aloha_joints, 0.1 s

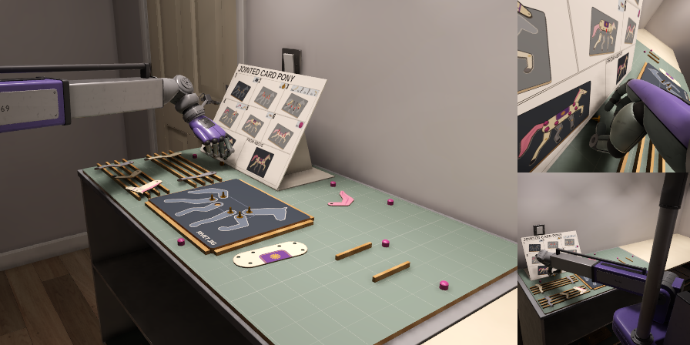R joints -34 85 274 -38 -85 108, 766 335 28, 16 7 -98, 39 -92 0, 9, tips 18 28 104, 18 67 105, 7 36 87, -9 32 78, -19 32 71. Torso joints 697. Base. Camera 326 -933 452, 38 86 -33, 91 -41 0
[-0.587, 1.486, 0.274, -0.669, -1.478, 1.880, 0.09, 0.018, 0.028, 0.104, 0.018, 0.067, 0.105, 0.007, 0.036, 0.087, -0.009, 0.032, 0.078, -0.019, 0.032, 0.071, 0.697, 0.000, 0.000, 0.000]

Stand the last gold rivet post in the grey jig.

[-0.589, 1.466, 0.277, -0.670, -1.463, 1.894, 0.10, 0.017, 0.028, 0.104, 0.018, 0.067, 0.105, 0.007, 0.035, 0.086, -0.009, 0.032, 0.078, -0.018, 0.033, 0.071, 0.697, 0.000, 0.000, 0.000]
